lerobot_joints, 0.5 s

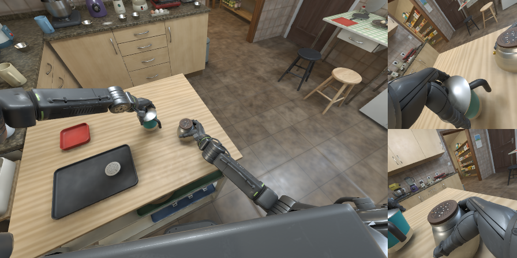R joints 6 17 -35 95 -22 -26 116, 545 -36 40, 49 76 -42, 84 -54 1, 77, tips 14 -10 103, 18 77 105, 4 83 106, -10 85 102, -22 81 89. L joints 93 33 -124 85 67 -26 43, 607 127 91, 0 0 -100, -88 48 0, 81, tips 13 10 103, 18 -89 104, 3 -82 106, -11 -79 102, -24 -80 89. Torso joints 861. Base. Camera 125 -11 621, 57 -9 -81, -15 -99 0
{"right_j1.pos": 6.5, "right_j2.pos": 16.6, "right_j3.pos": -34.8, "right_j4.pos": 94.8, "right_j5.pos": -22.1, "right_j6.pos": -25.7, "right_j7.pos": 116.0, "right_grip.pos": 96, "right_thumb_x.pos": 13.8, "right_thumb_y.pos": -9.8, "right_thumb_z.pos": 103.4, "right_index_x.pos": 18.5, "right_index_y.pos": 76.7, "right_index_z.pos": 105.5, "right_middle_x.pos": 4.0, "right_middle_y.pos": 82.8, "right_middle_z.pos": 105.6, "right_ring_x.pos": -9.5, "right_ring_y.pos": 84.7, "right_ring_z.pos": 102.1, "right_little_x.pos": -22.4, "right_little_y.pos": 81.1, "right_little_z.pos": 89.3, "left_j1.pos": 93.0, "left_j2.pos": 32.6, "left_j3.pos": -123.7, "left_j4.pos": 84.6, "left_j5.pos": 67.4, "left_j6.pos": -26.1, "left_j7.pos": 43.0, "left_grip.pos": 100, "left_thumb_x.pos": 12.7, "left_thumb_y.pos": 9.9, "left_thumb_z.pos": 103.0, "left_index_x.pos": 17.8, "left_index_y.pos": -89.4, "left_index_z.pos": 104.0, "left_middle_x.pos": 3.3, "left_middle_y.pos": -82.1, "left_middle_z.pos": 105.9, "left_ring_x.pos": -10.6, "left_ring_y.pos": -78.6, "left_ring_z.pos": 102.3, "left_little_x.pos": -23.5, "left_little_y.pos": -79.9, "left_little_z.pos": 89.5, "t1.pos": 861.0, "forward.pos": 0.0, "left.pos": 0.0, "turn_left.pos": 0.0}

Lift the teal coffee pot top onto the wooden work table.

{"right_j1.pos": 6.4, "right_j2.pos": 16.3, "right_j3.pos": -34.7, "right_j4.pos": 93.9, "right_j5.pos": -22.2, "right_j6.pos": -25.2, "right_j7.pos": 116.2, "right_grip.pos": 77, "right_thumb_x.pos": 10.0, "right_thumb_y.pos": 24.3, "right_thumb_z.pos": 106.4, "right_index_x.pos": 16.8, "right_index_y.pos": 52.9, "right_index_z.pos": 103.4, "right_middle_x.pos": 3.6, "right_middle_y.pos": 68.0, "right_middle_z.pos": 105.2, "right_ring_x.pos": -8.6, "right_ring_y.pos": 77.0, "right_ring_z.pos": 103.1, "right_little_x.pos": -22.2, "right_little_y.pos": 78.7, "right_little_z.pos": 90.4, "left_j1.pos": 91.2, "left_j2.pos": 31.3, "left_j3.pos": -124.7, "left_j4.pos": 82.8, "left_j5.pos": 64.8, "left_j6.pos": -24.7, "left_j7.pos": 45.8, "left_grip.pos": 100, "left_thumb_x.pos": 12.7, "left_thumb_y.pos": 11.1, "left_thumb_z.pos": 102.9, "left_index_x.pos": 17.8, "left_index_y.pos": -90.8, "left_index_z.pos": 103.9, "left_middle_x.pos": 3.3, "left_middle_y.pos": -83.2, "left_middle_z.pos": 105.9, "left_ring_x.pos": -10.6, "left_ring_y.pos": -79.8, "left_ring_z.pos": 102.3, "left_little_x.pos": -23.6, "left_little_y.pos": -81.0, "left_little_z.pos": 89.6, "t1.pos": 862.2, "forward.pos": 0.0, "left.pos": 0.0, "turn_left.pos": 0.0}
